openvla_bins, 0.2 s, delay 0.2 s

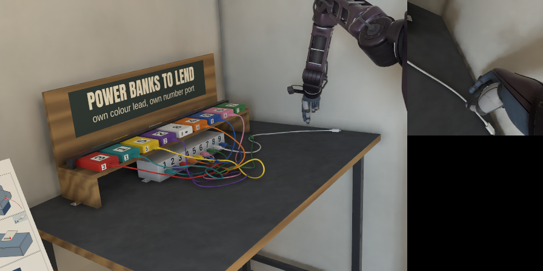R 378 -59 1597, 8 95 29, 11 -29 95, 16, tips 13 25 105, 20 53 105, 5 54 105, -8 34 55, -18 33 50. Base. Camera 1322, -9 -95 -29

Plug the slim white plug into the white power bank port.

131 135 132 128 132 128 49 128 128 128 128 128 128 128 128 128 128 128 128 128 128 128 128 128 128
